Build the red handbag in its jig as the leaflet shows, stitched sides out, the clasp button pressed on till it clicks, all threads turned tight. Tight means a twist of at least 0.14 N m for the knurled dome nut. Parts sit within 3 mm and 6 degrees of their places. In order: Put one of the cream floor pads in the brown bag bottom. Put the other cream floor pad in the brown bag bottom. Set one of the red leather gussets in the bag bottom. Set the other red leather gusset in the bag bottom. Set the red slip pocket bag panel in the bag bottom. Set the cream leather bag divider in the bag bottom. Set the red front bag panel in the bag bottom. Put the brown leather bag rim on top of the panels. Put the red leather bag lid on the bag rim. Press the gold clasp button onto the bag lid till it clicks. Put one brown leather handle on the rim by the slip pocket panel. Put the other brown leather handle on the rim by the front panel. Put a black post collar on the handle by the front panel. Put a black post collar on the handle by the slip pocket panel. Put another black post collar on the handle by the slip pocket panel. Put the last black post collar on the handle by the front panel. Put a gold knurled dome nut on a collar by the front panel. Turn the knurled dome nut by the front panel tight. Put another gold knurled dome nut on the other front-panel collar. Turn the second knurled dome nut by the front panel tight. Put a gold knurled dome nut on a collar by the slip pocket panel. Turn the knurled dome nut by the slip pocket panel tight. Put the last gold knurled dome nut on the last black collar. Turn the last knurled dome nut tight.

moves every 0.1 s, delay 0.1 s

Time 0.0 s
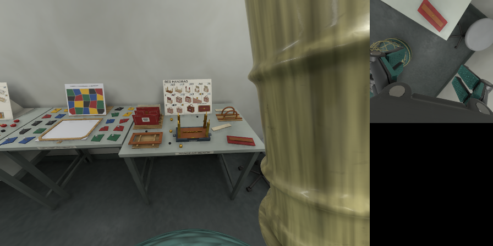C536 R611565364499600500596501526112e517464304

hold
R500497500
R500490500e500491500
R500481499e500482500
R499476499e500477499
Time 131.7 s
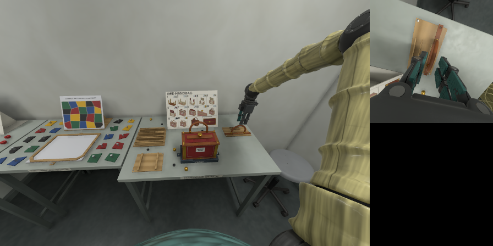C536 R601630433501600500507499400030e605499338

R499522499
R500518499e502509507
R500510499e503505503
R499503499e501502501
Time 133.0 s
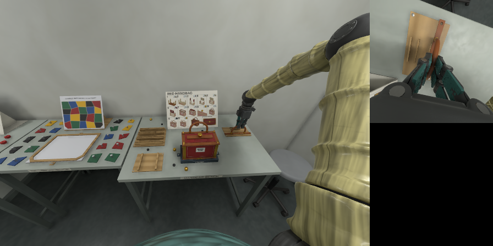C536 R601638432501600499506499400011e605503341

R500494499
R500485499
R498472499
R497459498e501481484
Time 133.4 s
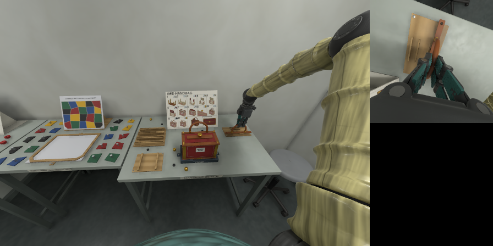C536 R601634432501600499506499400011e605502339

R495451497e501478479
R493449494e497476478
R488450491e494474477
R483451487e492473476
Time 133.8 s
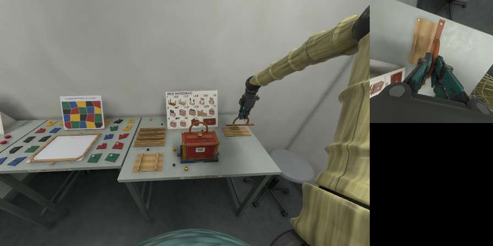C536 R598611430501600500506500400011e604489328

R479454483e490474475
R474458480e488474474
R470463476e487474474
R466468473e486475474
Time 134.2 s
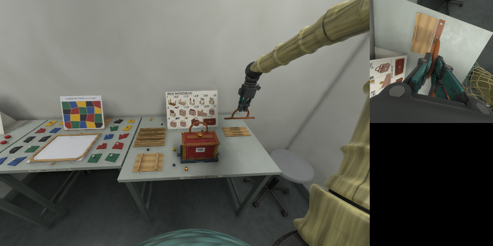C536 R589595423502600500506500400011e601480320

R463474471e484477474
R461479470e483479475
R460482468e483480476
R459485467e483481476
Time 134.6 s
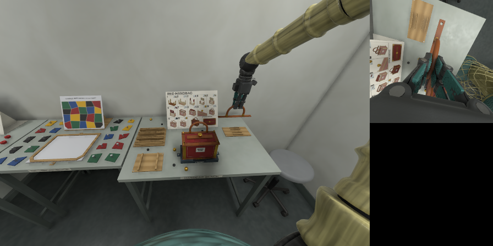C536 R573584410502600500506500400011e594470308

R459487467e482483477
R459488468500499500500e482484477
R458488468e482485477
R458488467e481486478
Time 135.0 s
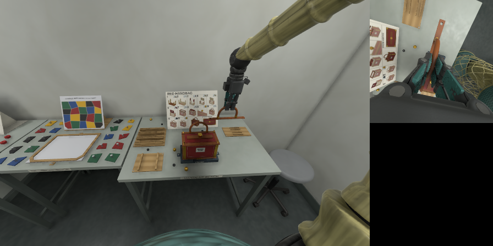C536 R554578394502600501506501400011e584460295

R464491472e474486480
R476495480e460486484
R483499487e441486485
R486499490e433488485
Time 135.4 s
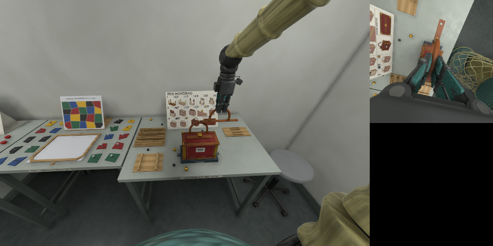C536 R543576386502600500506500400011e573455288

R486499489e439493486
R486498489e446496487
R484500487e444499486
R477505482e434502482
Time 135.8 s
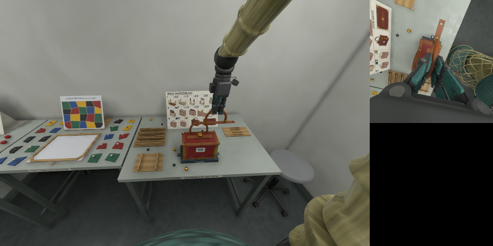C536 R536575380502600500506500400011e540451280

R470509476e426507479
R469519475e441509485
R473531478e467507497
R483538486e486506510
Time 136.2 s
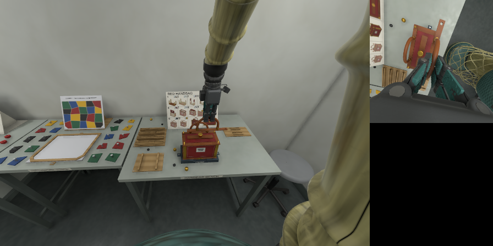C536 R526582371503600501506501400011e520454274

R491538493e496505518
R495528496e500504516
R498515498e500503510
R500506498e500501505
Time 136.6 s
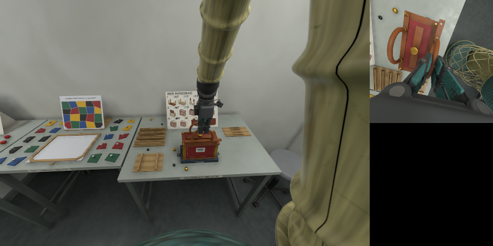C536 R521596368502600500506500400011e514456279

R500502499e501500502
Re501500501
hold
hold
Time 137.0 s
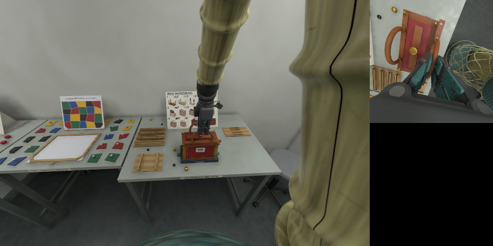C536 R521597368502600500506500400011e515456281

hold
hold
R501500500
hold
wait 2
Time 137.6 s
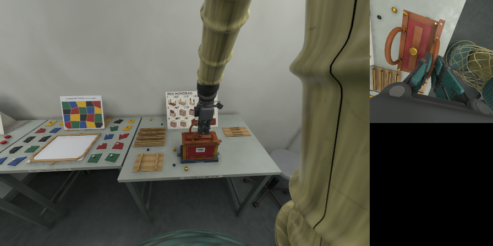C536 R522597368502600500506500400011e515456281

R498501505
R497502510500500499500
R498504510
R499504506
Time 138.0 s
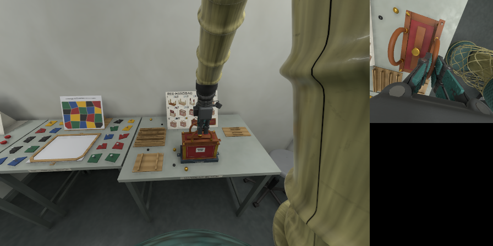C536 R521598371503600500506500400011e513458284

R500505502
R500506500
R499507499
R499507499
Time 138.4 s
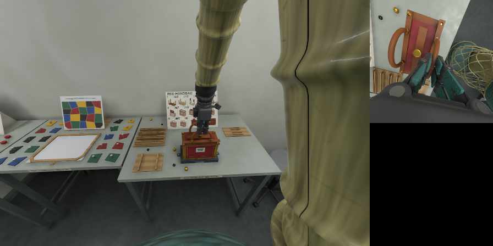C536 R521600372503600500506500400011e513458286

R500508499
R500509499
R500506500
hold
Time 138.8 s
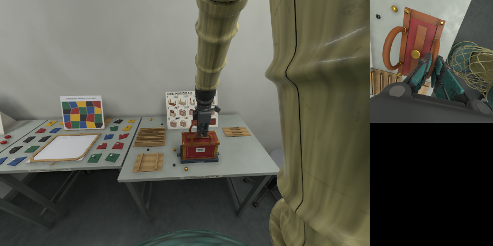C536 R521604372502600500506500400011e513459289

hold
R500501499500500500519
hold
hold
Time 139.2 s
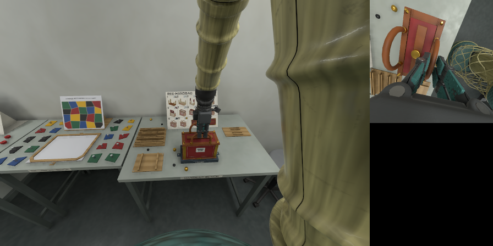C536 R521604371502600500506500400027e513459289

hold
R499498500
R500491500
R500483500
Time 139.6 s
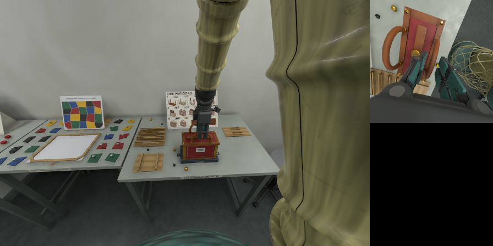C536 R521603371502600500506500400030e513459288

R499480500
R497481499500499500500
R490483497499497500500
R480485495499495500500e499497485
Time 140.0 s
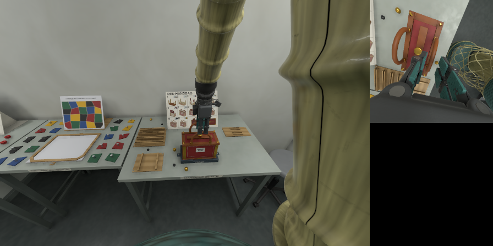C536 R520595371502600500507500400030e513457283

R468493492500494500500e506496490
R461501490500494500500e505497496
R467505492500496500500e505498501
R475506495500497501500e508499505
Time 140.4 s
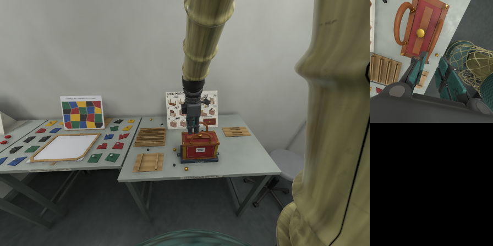C536 R506593368503600500516500401030e514456278

R479508495500497501500e504501506
R477512494500497501500e499503508
R472523493500495501500e502505519
R470534493500494501500e498508528
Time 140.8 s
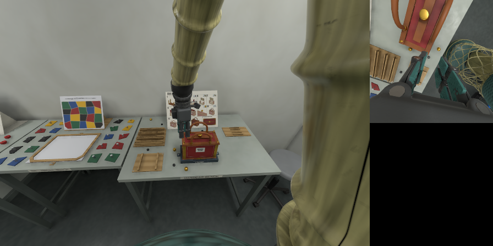C536 R496598365502600500520500402030e514456281

R474543494499493501500e489514532
R480548495500493501500e484518535
R485551496500494500500e484521537
R490553497500494500500e485523540
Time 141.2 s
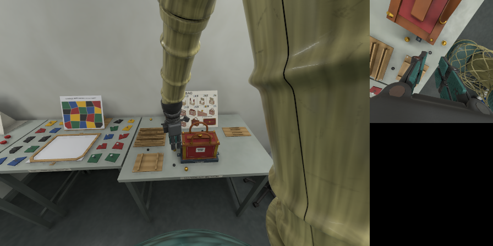C536 R485620363502600500531499405030e508464298

R495554498500493501500e486526541
R498553499500494501500e487527540
R499547499501495500500e489527536
R500539499501495500500e491524530
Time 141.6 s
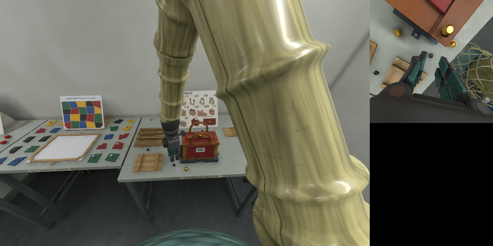C536 R483642362502600500540499408030e502476315

R501527499e494517520
R501515500e496510512
R500506500500499500500e498504505
hold
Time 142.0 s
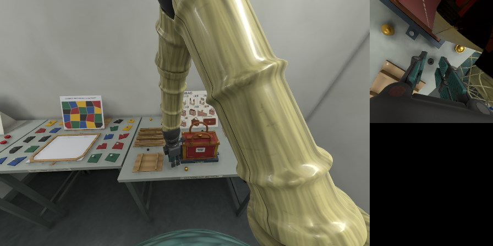C536 R483651362502600500543499410030e500481321

hold
hold
R499506499500501501500
R498513499
R499513500
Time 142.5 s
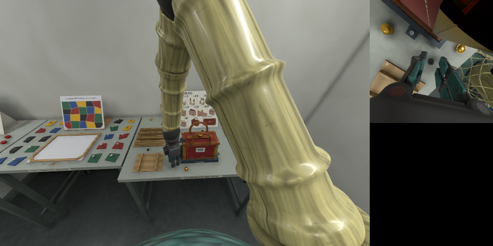C536 R483652362501600500542499409030e500483323

R499509500501500500500
hold
R500501499
hold
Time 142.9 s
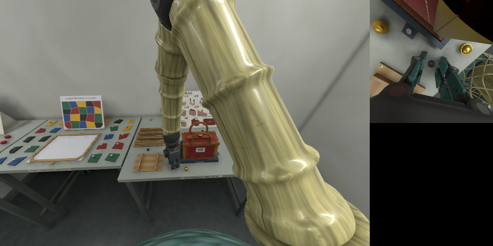C536 R483656362501600500542500409030e499485324

hold
R500499500500500500470
hold
hold
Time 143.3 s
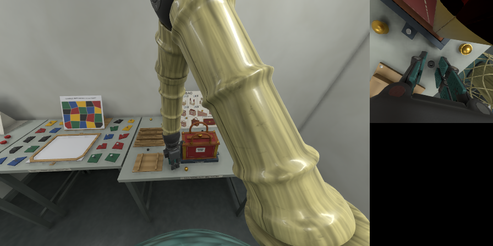C536 R483656362501600501542500409022e499485324

hold
R500499500
R500491500
R500480500
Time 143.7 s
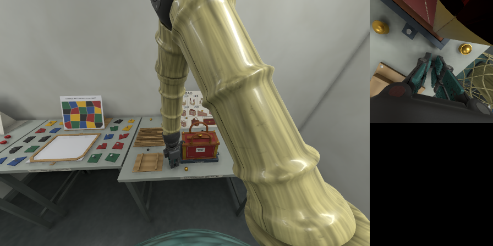C536 R483655362501600500542500409012e499484323

R500466499
R501457499
R502451500
R503449501
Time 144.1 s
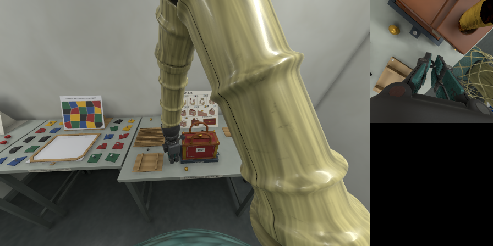C536 R483642362501600501542500409012e503476315

R505448503e523473467
R507449504e525476469
R511455505499500500500e523481473
R514464506
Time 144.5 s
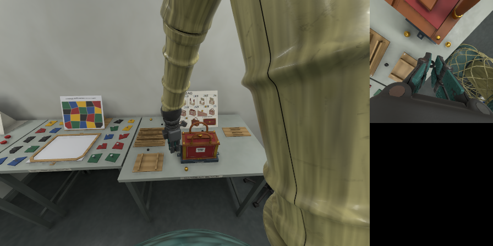C536 R485620363501600501542501409012e512464299

R514476506
R514487506
R517493508
R521495509
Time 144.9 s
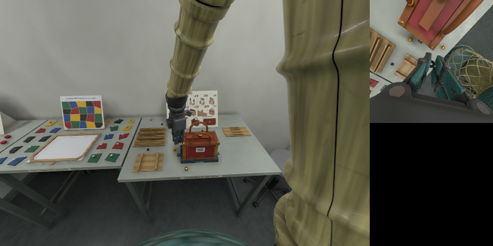C536 R491608365501600500542500409012e519459293

R517499507
R509503504
R503503502500500499500
hold
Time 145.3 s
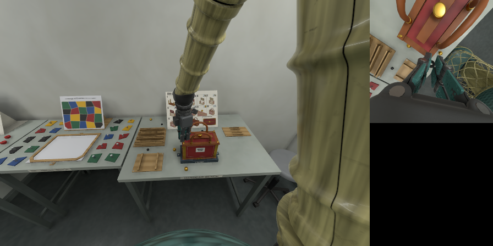C536 R498608368500600500542500409012e523459295

hold
hold
R499507503
R497513506
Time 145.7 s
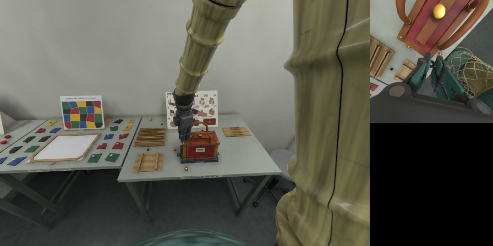C536 R498608369501600500542499409012e523459295

R498514505
R499511502
R500508500
R500507500
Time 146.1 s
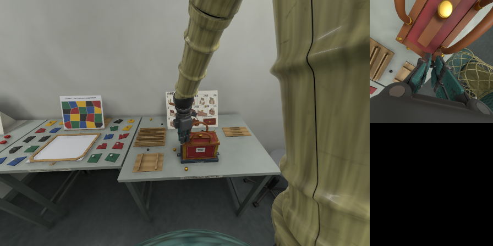C536 R498613370501600499542499409012e521461300

R500508500
R499508500
R499505499
hold
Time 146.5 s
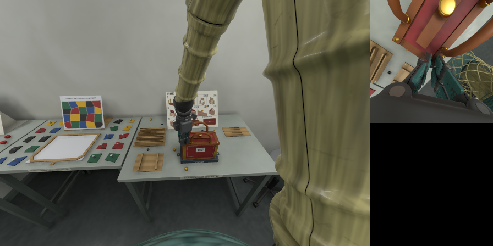C536 R498617370501600500542499409012e520463303

R500500500
hold
R500500500500500500518
hold
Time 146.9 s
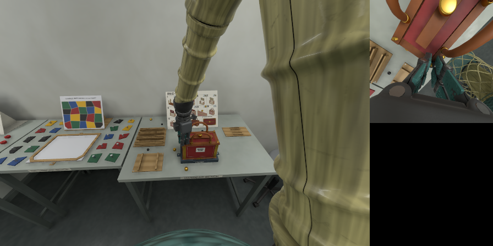C536 R498617370501600500542499409013e520463303

hold
hold
R500498500
R500493500
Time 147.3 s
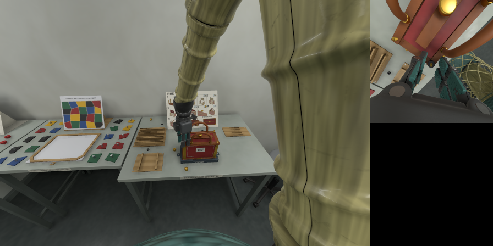C536 R498617370501600500542499409030e520463303

R500487500
R499482500
R497481500e507493489
R490482503e503495491
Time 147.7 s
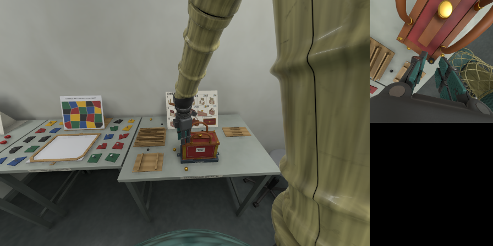C536 R497610371501600500542500409030e522460298

R483486506e494499495
R473500510
R464514512
R460524514
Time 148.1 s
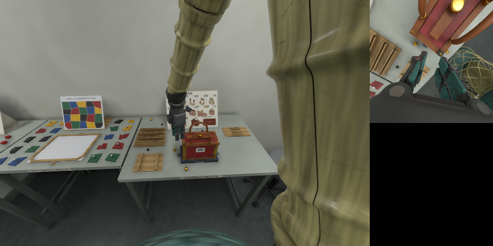C536 R488609374501600500542499409030e518461298

R460527515
R461529514
R461529513e474525524
R460529514e484525529
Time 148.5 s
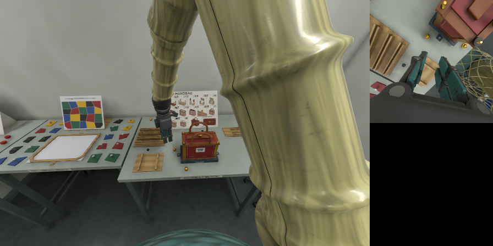C536 R471621380502600499542499409030e504471308

R460529514e490526532
R461529514e488527530
R460529514e482529525
R460529514e484531526
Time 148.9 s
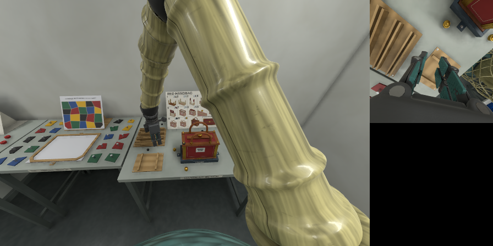C536 R451635387502600499542499409030e495486323

R462530513e489532528
R470529512e493530526
R478526508
R488519504
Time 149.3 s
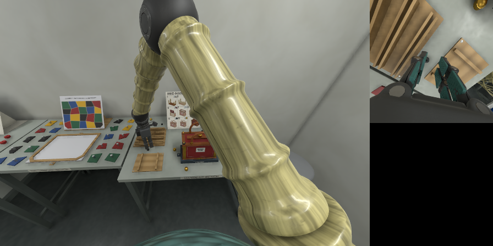C536 R438647391502600499542498409030e490499333

R495512501e501509509
Re505503508
hold
R500500500
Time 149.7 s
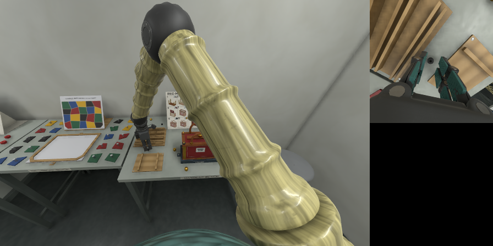C536 R437650392502600500542499409030e489501335

hold
R500501500
R500507500
R499514500
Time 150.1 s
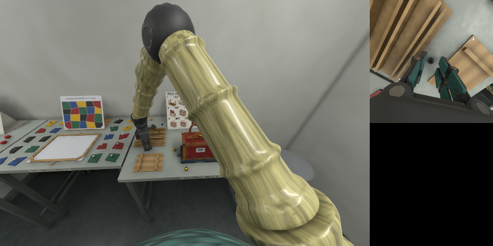C536 R437651392501600500542499409030e490501336

R498514500
R499509501
R500504500
hold
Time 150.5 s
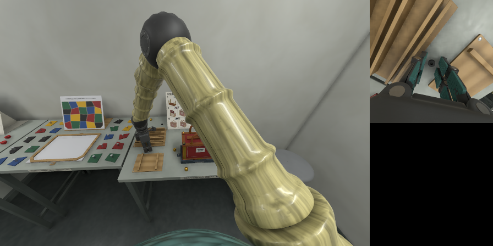C536 R436655393501600500542500409030e488505337

hold
R501500500
R501495499499500501500
R501490500
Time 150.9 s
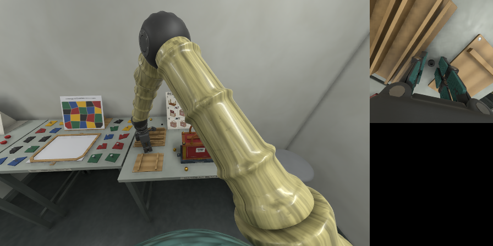C536 R436654392501600500542500409030e488504336

R501488500
R500492500499500500500
R500498500
hold
